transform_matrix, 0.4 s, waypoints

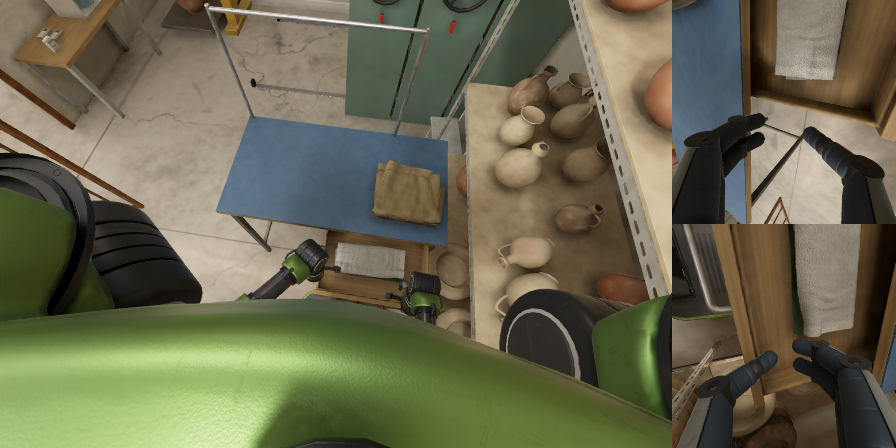R 211 -225 832, 29 0 -96, 96 0 29, 16, tips 0 -16 144, 12 17 145, -12 17 145. L 287 103 877, 49 0 -87, -87 0 -49, 41, tips 0 30 146, 12 -29 147, -12 -29 147. Base. Camera 84 9 1800, 35 6 -93, 16 -99 0
right matrix: -0.005 0.956 0.292 0.211 1.000 0.004 0.004 -0.225 0.002 0.292 -0.956 0.832; gripper: 0.016; thumb: 0.000 -0.016 0.144; index: 0.012 0.017 0.145; middle: -0.012 0.017 0.145
left matrix: 0.000 -0.871 0.491 0.287 -1.000 -0.001 -0.001 0.103 0.002 -0.491 -0.871 0.877; gripper: 0.041; thumb: 0.000 0.030 0.146; index: 0.012 -0.029 0.147; middle: -0.012 -0.029 0.147
base: 0.000 0.000 0.000

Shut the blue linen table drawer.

right matrix: -0.004 0.961 0.275 0.201 1.000 0.004 0.000 -0.226 -0.001 0.275 -0.961 0.833; gripper: 0.005; thumb: 0.000 -0.012 0.144; index: 0.012 0.013 0.145; middle: -0.012 0.012 0.145
left matrix: 0.001 -0.867 0.497 0.289 -1.000 -0.001 0.000 0.113 0.001 -0.497 -0.867 0.883; index: 0.012 -0.028 0.146; middle: -0.012 -0.028 0.147
